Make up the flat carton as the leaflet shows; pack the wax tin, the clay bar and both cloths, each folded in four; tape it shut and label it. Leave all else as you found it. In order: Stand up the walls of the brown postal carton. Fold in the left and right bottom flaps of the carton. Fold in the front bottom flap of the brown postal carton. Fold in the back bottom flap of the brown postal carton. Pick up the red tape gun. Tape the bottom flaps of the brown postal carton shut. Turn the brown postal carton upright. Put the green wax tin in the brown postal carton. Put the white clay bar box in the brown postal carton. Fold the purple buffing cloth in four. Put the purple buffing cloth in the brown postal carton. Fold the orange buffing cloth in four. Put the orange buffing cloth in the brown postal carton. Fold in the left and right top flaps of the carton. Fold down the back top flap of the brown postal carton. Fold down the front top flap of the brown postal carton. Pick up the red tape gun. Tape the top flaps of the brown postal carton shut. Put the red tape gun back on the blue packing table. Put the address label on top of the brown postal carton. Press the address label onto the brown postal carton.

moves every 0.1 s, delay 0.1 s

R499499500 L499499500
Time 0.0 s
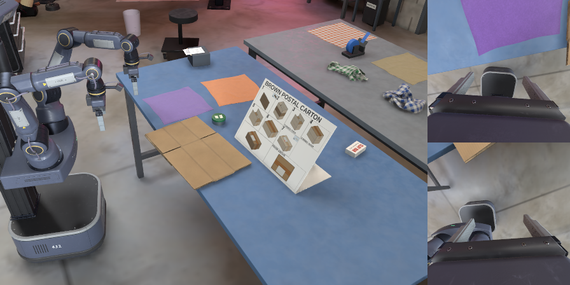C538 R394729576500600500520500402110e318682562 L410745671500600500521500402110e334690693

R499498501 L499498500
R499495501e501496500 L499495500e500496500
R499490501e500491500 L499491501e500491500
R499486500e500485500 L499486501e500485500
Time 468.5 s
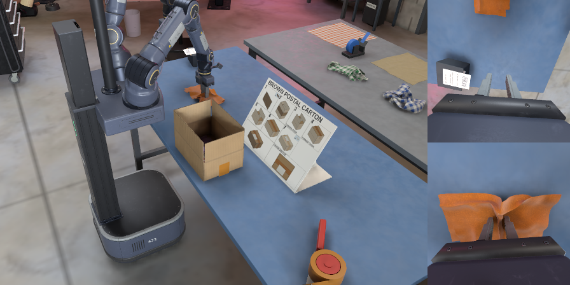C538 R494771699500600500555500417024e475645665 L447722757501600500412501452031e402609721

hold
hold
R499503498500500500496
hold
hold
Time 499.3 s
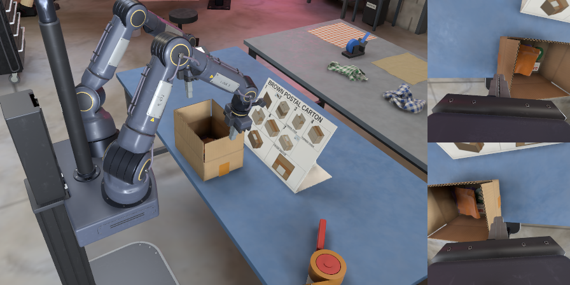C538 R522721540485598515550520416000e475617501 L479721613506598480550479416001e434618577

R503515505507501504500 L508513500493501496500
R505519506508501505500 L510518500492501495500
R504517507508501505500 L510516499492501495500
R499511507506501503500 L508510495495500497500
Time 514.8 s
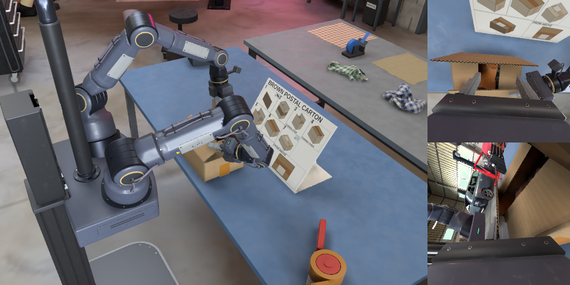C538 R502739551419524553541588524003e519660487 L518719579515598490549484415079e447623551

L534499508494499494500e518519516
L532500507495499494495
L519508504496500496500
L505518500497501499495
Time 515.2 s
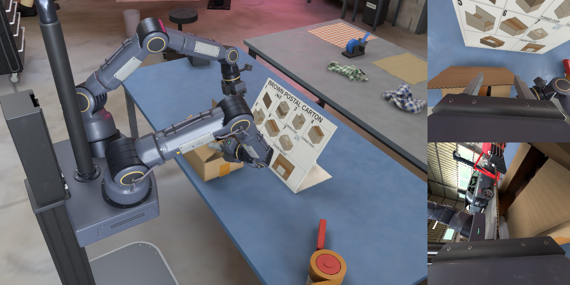C538 R502739551419524553541588524003e519660487 L532719582523596483548473417069e454630558

L497523499499501501500
L496522499499500501495
L497514499499500501500
L497504499500500500495
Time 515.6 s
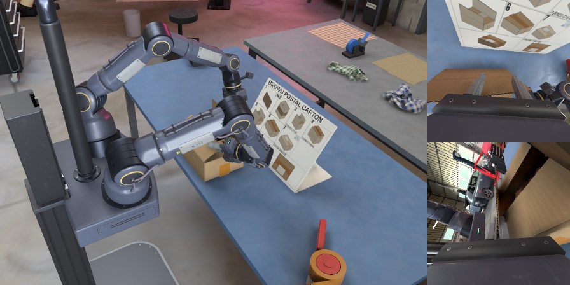C538 R502739551419524553541588524003e519660487 L532728582522596480548472417059e457634561

hold
L498499500500500500495
hold
L499500500500500500495
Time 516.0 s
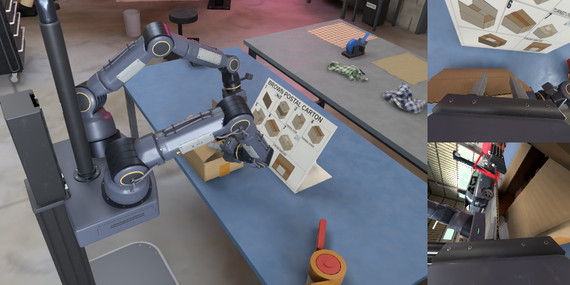C538 R502739551419524553541588524003e519660487 L531728582521596480548472417049e457635561

hold
L498499499500500500495
L495499498
L491499496500500500495
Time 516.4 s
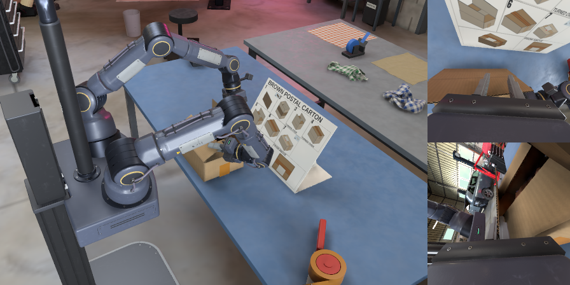C538 R502739551419524553541588524003e519660487 L531729581521596480548472417039e458635561

L490499495
L489499494500500500495
L488499494
L488498494500500500495
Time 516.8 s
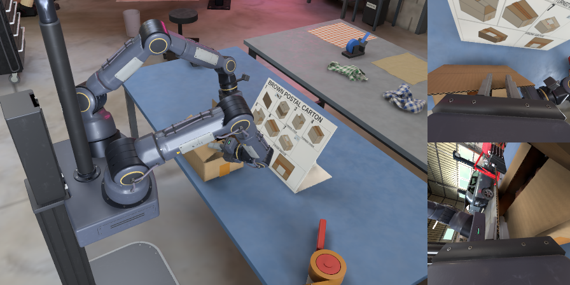C538 R502739551419524553541588524003e519660487 L527729579521596480548472417029e455632560

R499499500 L487498493
L486500492500500500495
L486501492e496495494
L485503491499500501495
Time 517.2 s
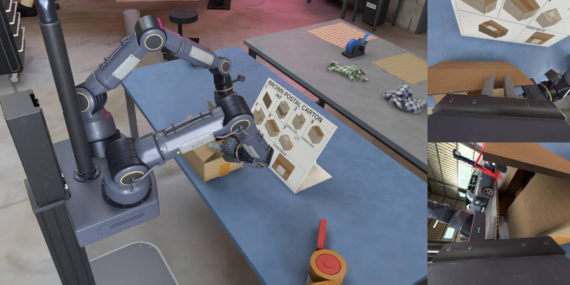C538 R501739551418524552541588524003e519660488 L523728577522596481548472417020e452628558

L485505491
L485507492500500501496
L486508492
L486510492499500501497
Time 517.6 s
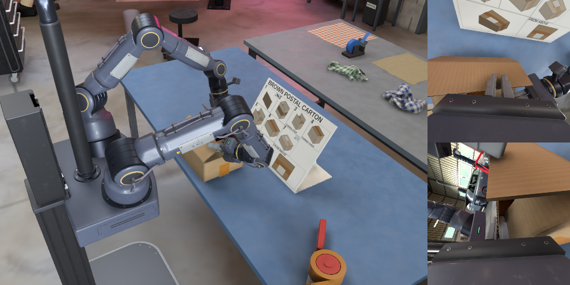C538 R501739551418524552541588524003e519660488 L518730574522596481548472417010e450626557

L487512492
L488513494499500501497
L489514494
L489515495
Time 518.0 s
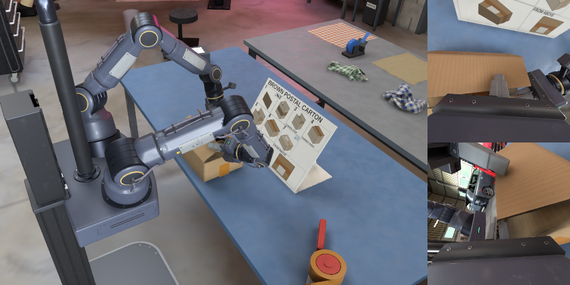C538 R501739551418524552541588524003e519660488 L514734572522596480548472417000e449625557

L491515495
L492516496
L494517497
L495517498
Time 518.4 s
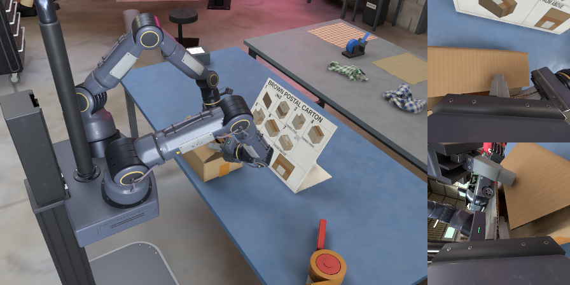C538 R501739551418524552541588524003e519660488 L511740570522596480548472417000e450626558

L497511499
hold
hold
R500498501502502498510
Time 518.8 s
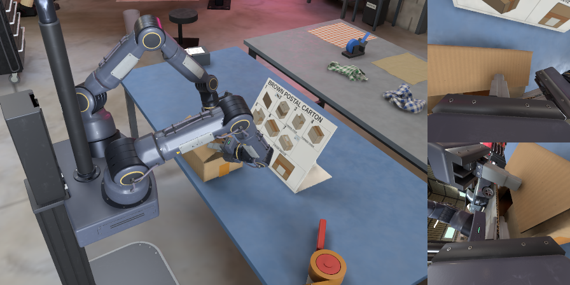C538 R501739551418524552541588524003e519660488 L511743570521596480548472417000e452628558

R500496500503502495517
R499496500504501494500
R499496500504501493537
R498494499506501490500
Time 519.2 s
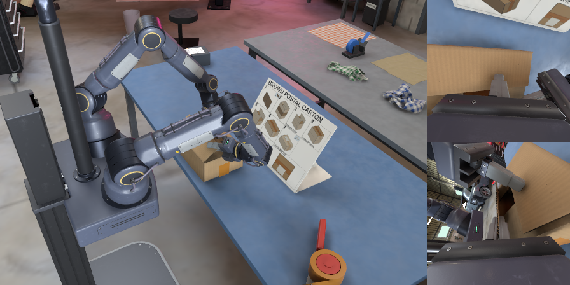C538 R501738551420527553546584528007e519658487 L511743570521596480548472417000e452628558

R496492498508501486536e493479492
R495492497509501485500e492478491
R496493496508500487500
R504492491505500492500
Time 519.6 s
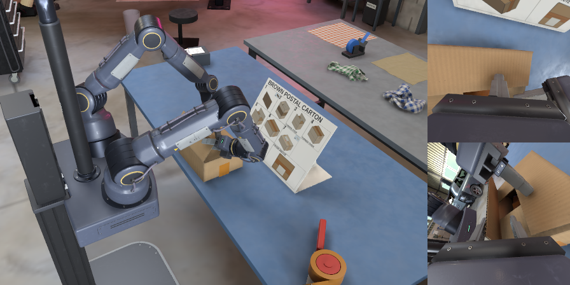C538 R499736550426535558561571535050e516650484 L511743570521596480548472417000e452628558

R514490486
R519489484
R520489484
R520489484
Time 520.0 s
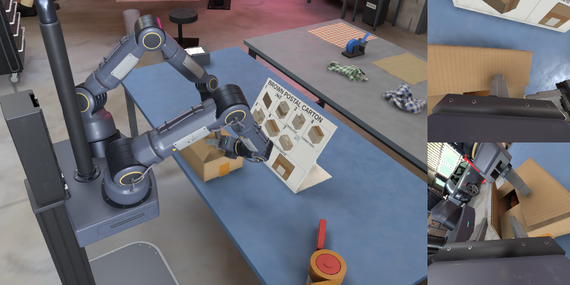C538 R505732545428537559565567537050e515646479 L511743570521596480548472417000e452628558

R518490485
R511493490
hold
hold
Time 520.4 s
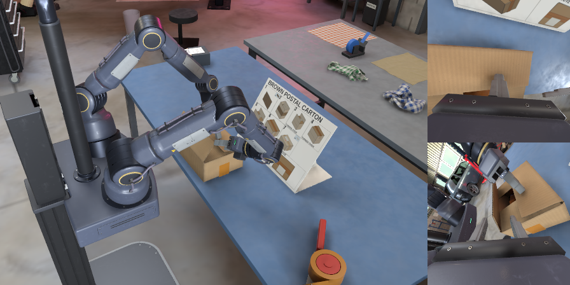C538 R512729540428537559565567537050e515645475 L511743570521596480548472417000e452628558

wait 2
R494497495499502495490 L498502500
R490495490497504489480 L498503500
R489493487497504486500
R489493486497504486470 L499503500
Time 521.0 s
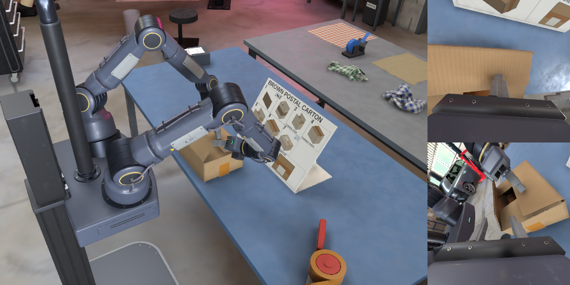C538 R510728538432543560570563534050e512640473 L511743570521596480548472417000e452628559

R490493486497505486500
R489493487497505486484 L499503500
R489493487497504486500 L499503500
R489493489496504486500
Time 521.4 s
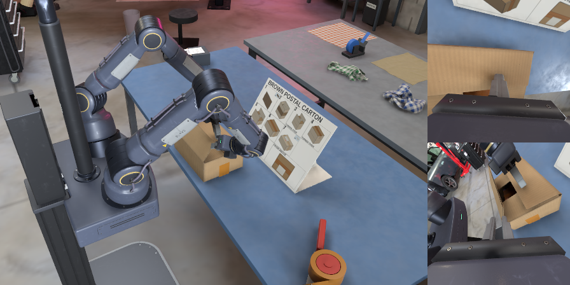C538 R506725532446557562583549527010e503627466 L511744570521596480548472417000e452628559

R488497501497504489500 L499503500
R485502515498503491497e487489506
R485505522498502492500 L499502500500500500500
R484505523498502492495
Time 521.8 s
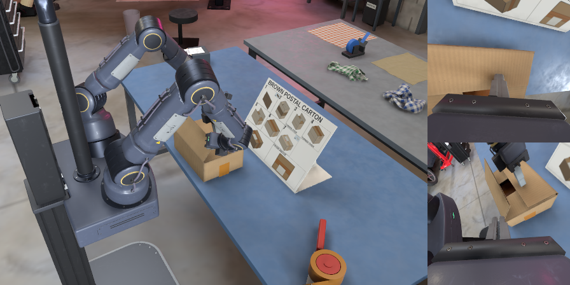C538 R501724532460568562591535520004e494620464 L511744570521596480548472417000e452629559

R484504523498503492500
R485505522498503492500
R494505515
R502505509
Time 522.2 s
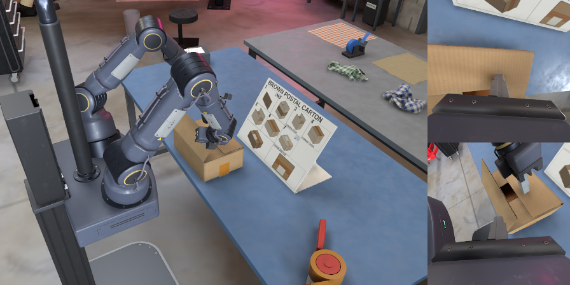C538 R495727542470574561595525516000e492618468 L511744570521596480548472417000e452629559

R508506505
R509506505
R508506505
R508505505
